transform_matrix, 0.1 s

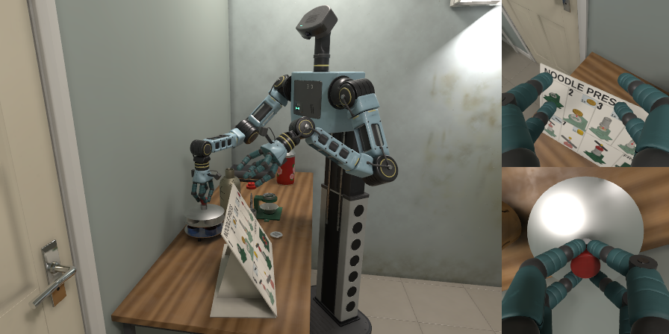R 526 -136 157, 0 0 -100, 81 59 0, 1, tips 20 -7 130, 19 10 130, -19 11 131, -19 -11 130. L 501 281 379, 82 0 -57, 0 -100 0, 67, tips 19 42 131, 19 -42 131, -19 -42 131, -19 42 131. Base. Camera 901 1163 684, -40 -87 -28, -91 42 -1
right matrix: -0.591 0.807 -0.001 0.526 0.807 0.591 -0.001 -0.136 0.000 -0.002 -1.000 0.157; gripper: 0.001; thumb: 0.020 -0.007 0.130; index: 0.019 0.010 0.130; middle: -0.019 0.011 0.131; ring: -0.019 -0.011 0.130
left matrix: 0.574 0.004 0.819 0.501 0.003 -1.000 0.003 0.281 0.819 0.001 -0.574 0.379; gripper: 0.067; thumb: 0.019 0.042 0.131; index: 0.019 -0.042 0.131; middle: -0.019 -0.042 0.131; ring: -0.019 0.042 0.131
base: 0.000 0.000 0.000

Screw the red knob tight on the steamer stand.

right matrix: 0.014 1.000 0.005 0.526 1.000 -0.014 -0.004 -0.136 -0.004 0.005 -1.000 0.158; gripper: 0.000; thumb: 0.019 0.001 0.127; index: 0.019 0.000 0.126; middle: -0.019 0.000 0.125; ring: -0.019 0.000 0.125
left thumb: 0.019 0.041 0.131
